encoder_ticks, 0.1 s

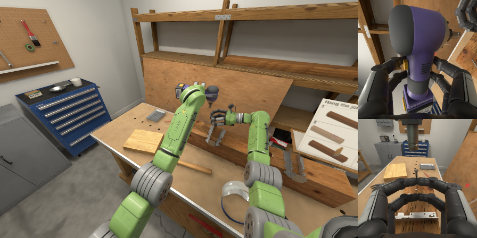R joints 26 32 40 33 109 -110 48, 708 -242 243, 48 83 -28, 87 -49 4, 0, tips 18 -8 131, 18 6 131, -18 6 130, -18 -6 130. L joints -33 28 64 36 4 -70 34, 733 -163 399, 89 -30 -34, -33 8 -94, 44, tips 18 37 146, 18 -24 145, -18 -25 146, -18 31 145. Torso joints 747. Base. Camera 117 -17 706, 78 -4 -62, -5 -100 -1
2340,2409,2505,2427,3284,796,2599,0,18,-8,131,18,6,131,-18,6,130,-18,-6,130,1678,2371,2771,2461,2098,1254,2431,44,18,37,146,18,-24,145,-18,-25,146,-18,31,145,747,0,0,2048

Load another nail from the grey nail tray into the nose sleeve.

2337,2409,2504,2427,3280,800,2598,0,18,-4,129,18,-1,126,-18,-1,126,-18,1,126,1682,2371,2773,2460,2105,1252,2427,30,18,7,137,19,9,130,-18,10,129,-17,-12,125,747,-4,-6,2044
